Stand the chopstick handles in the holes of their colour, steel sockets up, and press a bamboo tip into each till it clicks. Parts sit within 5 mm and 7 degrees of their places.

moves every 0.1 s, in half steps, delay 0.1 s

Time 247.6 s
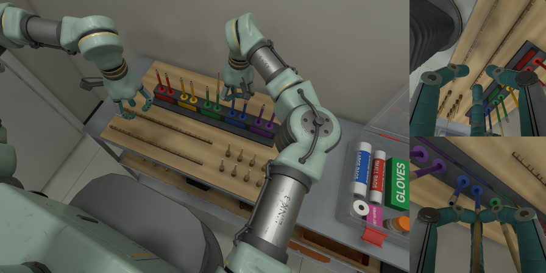C563 R517651365499600502406499533005t500490632i509505632m490504632e541595297 L443637345500600500442500582030t500523646i520488647m480488647e373577353

R501418496t500496499i503502499m497502499
R501378496t500492500i508504500m493504500
R502352489t500491500i509505500m492505500
R508340474t500493501m493505501
R516366443500496500500t500496501i504503501
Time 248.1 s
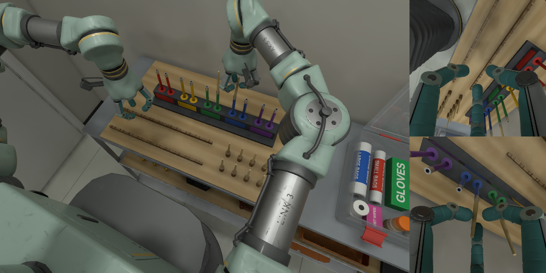C563 R518635365499600502406499534020t500481631i516509632m484508632e540584297 L443637345500600500442500582030t500523646i520488647m480488647e373576353

R528414407500490500500
R538468376500482500500
R547510353497474499500
R550538344497468499500e619540400
R547560343497464499500
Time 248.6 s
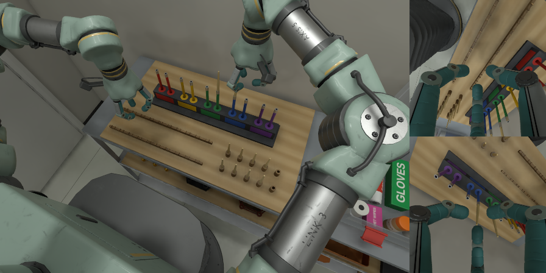C563 R523620348500600502403499526030t500477632i520511633m480511633e554574284 L443637345500600500442500582030t500523646i520488647m480488647e373577353

R544578346498464501500
R544592350498464501500
R540606358496466501500
R538618369496468499500
R531628387497474499500
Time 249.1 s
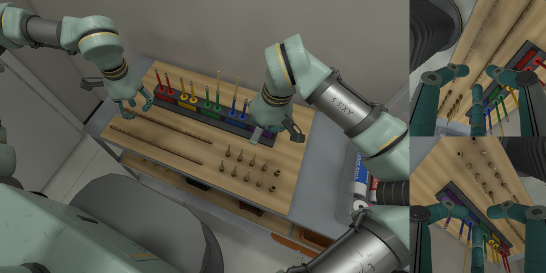C563 R532635319500600501400500503030t500477632i520511633m480511633e574586263 L443637345500600500442500582030t500523646i520488647m480488647e373576353

R525628410
R515618437498492501500
R509596461
R503570480
R500540489
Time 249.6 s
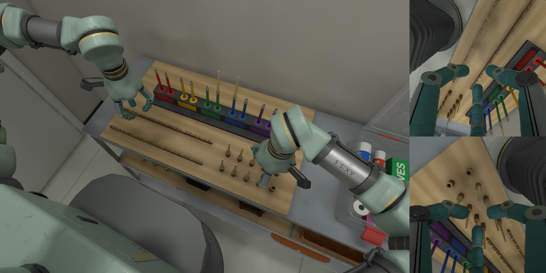C563 R537659302500600500400500491030t500477632i520511633m480511633e581601248 L443637344500600500442500582030t500523646i520488647m480488647e373576353

hold
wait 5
R498496501
hold
hold
R498498501
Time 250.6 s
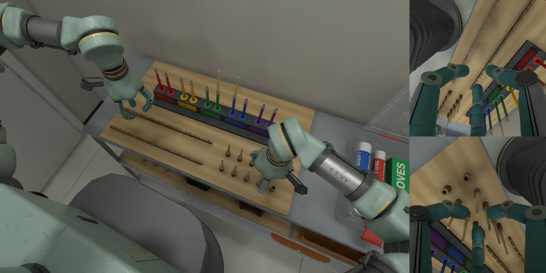C563 R537664301500600500400500491030t500477632i520511633m480511633e581604247 L443637344500600500442500582030t500523646i520488647m480488647e373576353

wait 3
R499524496t500507500i494496500m506497500
R497550497t500513500i489494500m511494500
R499578496502498499500t500511500
R499588498t500501499i497498498m503499498
R499580498t500501500i497498499m503499499
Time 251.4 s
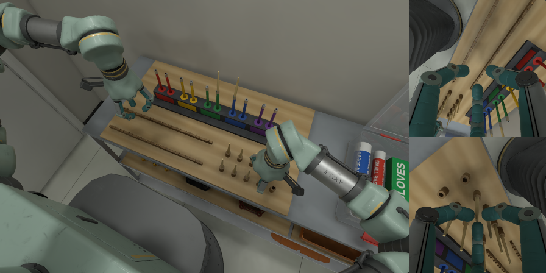C563 R537670301500600500400500491010t500488633i512507633m488507633e581608247 L443637344500600500442500582030t500523646i520488647m480488647e373576353

R497564497t500500499i498499499m502499499
R497540499t500504499i495497498m505497498
R499522498t500499500i500499500m500500501
R499508498t500502500i498499499m502499499
Rt500504498i496498497m504497497
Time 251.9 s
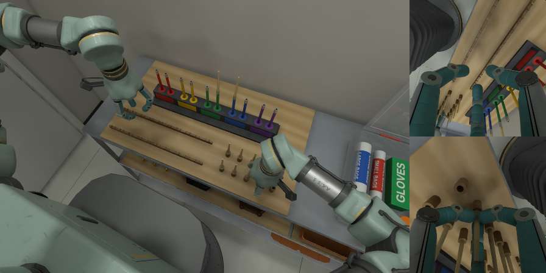C563 R537682301500600500400500490005t500488632i508505631m491505631e580615246 L443637344500600500442500582030t500523646i520488647m480488647e373576353

Rt500505497i494497496m506496495
Rm505496496
Rt500505497m506496496
hold
R499494498
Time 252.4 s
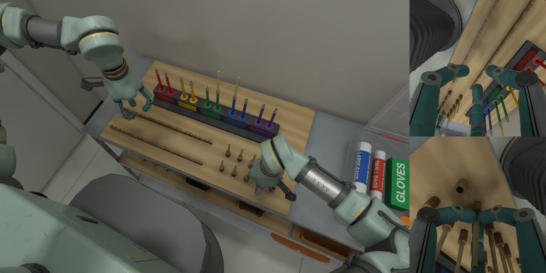C563 R537683301500600500400500490004t500489631i507505631m491505631e580615246 L443637345500600500442500582030t500523646i520488647m480488647e373576353

R499480498
R499460498
R499444498
R502440499
R515454499
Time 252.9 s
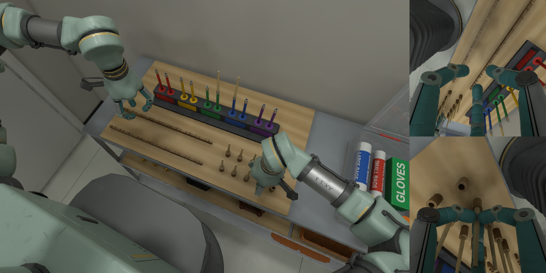C563 R537679301500600501400500490004t500489632i507505631m491506631e580613246 L443637344500600500442500582030t500523646i520488647m480488647e373576353

R528474501
R535502502
R535526502
R523544500
R513554500
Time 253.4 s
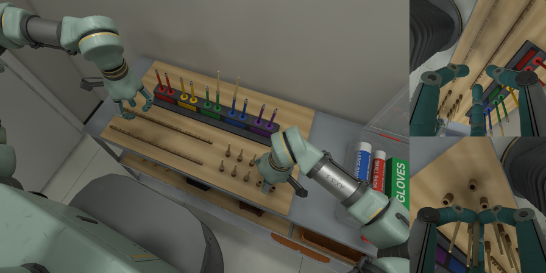C563 R542675302500600500400500490004t500489632i507505631m491506631e581610244 L443637344500600500442500582030t500523646i520488647m480488647e373576353

R503562497
R499564498
R499556496
R498546494i496497498m505495496
R500536494
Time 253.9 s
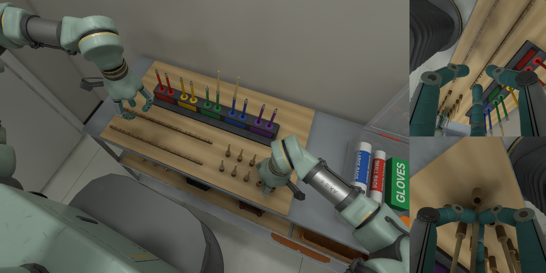C563 R543685302500600501400500490004t500489631i507505630m492506631e581616243 L443636344500600500442500582030t500523646i520488647m480488647e373576353

R501518496
R499478498
R500436500
R498384505500502500500
R495346515
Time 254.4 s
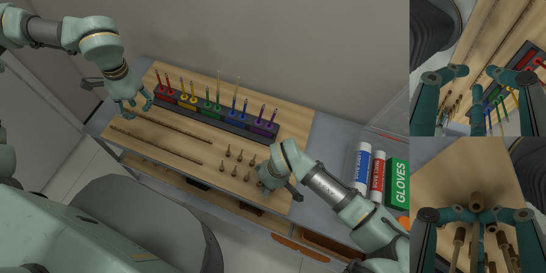C563 R543686302500600500400500490004t500489631i507505631m491506631e580616243 L443637345500600500442500582030t500523646i520488647m480488647e373577353

R485332540500506500500e497406550
R473336572500512500500e481406581
R463356605498520501500
R458376630498524501500
R454396649498528501500
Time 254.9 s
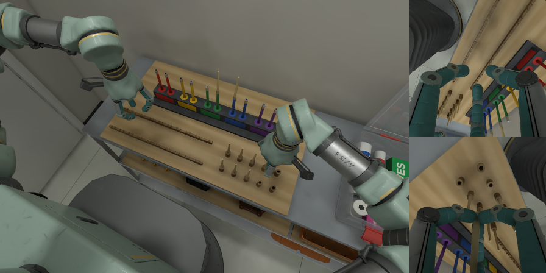C563 R541657311500600501400500496004t500489631i507505631m491506631e579600253 L443636344500600500442500582030t500523646i520488647m480488647e373576353

R453412659500530500500
R455428665502534499500
R460444666502536499500
R460470653502538499500
R463498633502536499500
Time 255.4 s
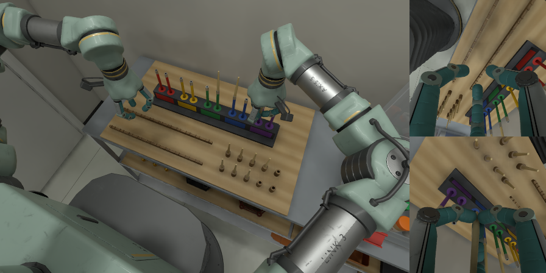C563 R532640343500600500401500517004t500489631i507505631m491506631e562588279 L443637345500600500442500582030t500523646i520488647m480488647e373576353

R471524589502528499500
R482538549m505494496
R492532518
hold
R499506498
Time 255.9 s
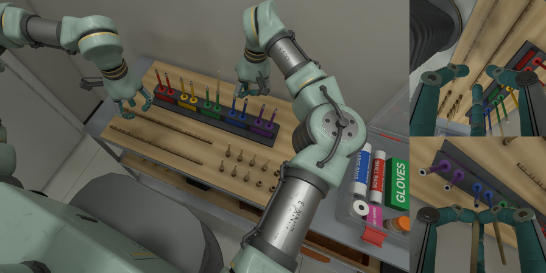C563 R527643361500600500406500533004t500489632i507504631m491505631e547590293 L443637345500600500442500582030t500523646i520488647m480488647e373576353

hold
hold
hold
hold
hold
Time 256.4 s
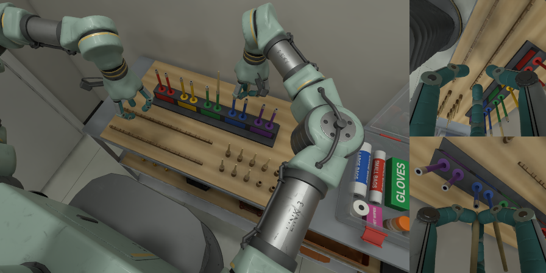C563 R526644361500600500406500533004t500489632i507504631m491505631e547590293 L443637345500600500442500582030t500523646i520488647m480488647e373576353

R502498495
R504498494
hold
hold
R501498496
hold
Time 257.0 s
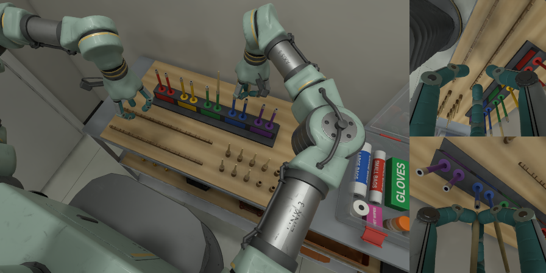C563 R527644361500600500406500533004t500489632i507504631m491505631e547590293 L443637345500600500442500582030t500523646i520488647m480488647e373576353

hold
R500504494506500498500
R498508494511500496500
R498514494511500496500i497497498
R500516494
R501516496
R499514496
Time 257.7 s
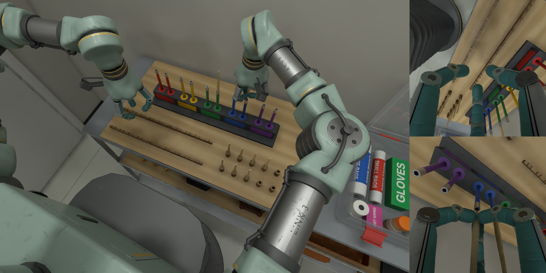C563 R527646361502600505406500533004t500489632i507504632m491505631e549593291 L443637345500600500442500582030t500523646i520488647m480488647e373576353

R499512498
R499510496
R499508496
hold
hold
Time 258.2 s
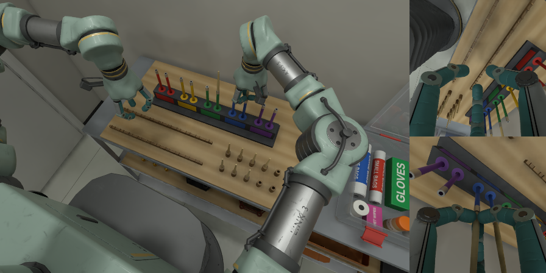C563 R526649361502600506406500533004t500489632i507504632m491505631e550594291 L443637345500600500442500582030t500523646i520488647m480488647e373576353

hold
R501514497
R501524497
R501532496
R501534496
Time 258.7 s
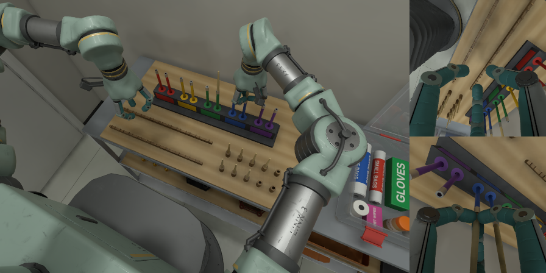C563 R526650361502600506406500533004t500489631i507504631m491505631e550595291 L443637345500600500442500582030t500523646i520488647m480488647e373576353

R501534496
R502528495i495497496m505497497
R503512497
R503498497
R501488497
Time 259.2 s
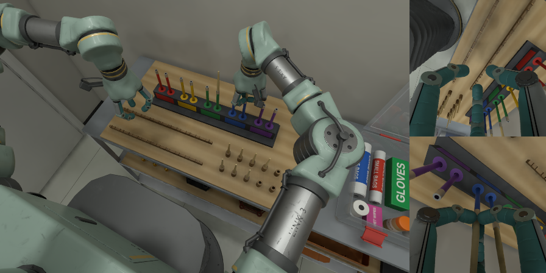C563 R526652361502600506406500533003t500490630i507504630m492506631e550596291 L443637344500600500442500582030t500523646i520488647m480488647e373577353

R501480496
hold
hold
R500498494
R501508496
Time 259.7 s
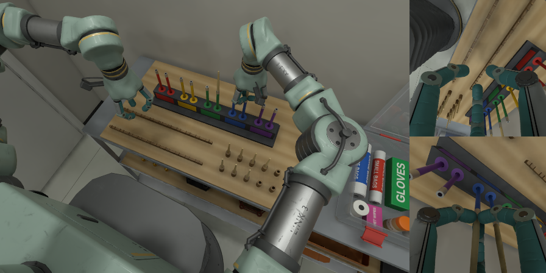C563 R526650361502600505406500533004t500489631i507505631m492506631e550595291 L443637345500600500442500582030t500523646i520488647m480488647e373576353

R501510497
hold
hold
hold
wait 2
R499496496t500503498i496497496m504496497
